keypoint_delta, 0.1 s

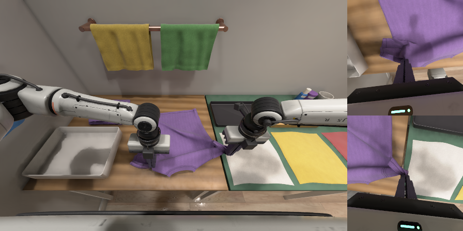R 241 486 204, 1 100 0, 100 -1 0, 3. L -88 493 156, -7 99 -14, 100 7 0, 3. Base. Head 0 50. Camera 1337, 0 77 64, 100 0 0

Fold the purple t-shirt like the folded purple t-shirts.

R503507495505500501496500501 L503515494496501501505501501 B500500500
